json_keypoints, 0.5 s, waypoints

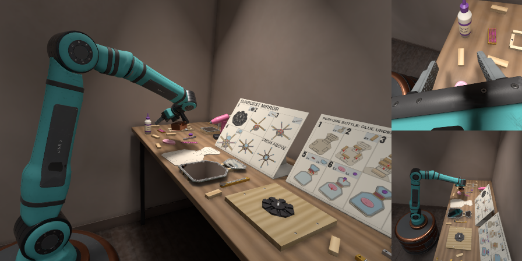R 665 280 114, -22 75 -62, 95 32 6, 76. Base. Camera 68 -783 408, 60 76 -27, 79 -61 6
{"arm": {"points": [691.9, 189.5, 188.5, 620.3, 264.7, 111.7, 710.7, 295.4, 117.0]}, "base": [0.0, 0.0, 0.000]}

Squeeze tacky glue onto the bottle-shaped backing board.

{"arm": {"points": [684.8, 281.7, 142.6, 618.6, 374.8, 82.4, 712.6, 392.5, 82.3]}, "base": [0.0, 0.1, 0.000]}
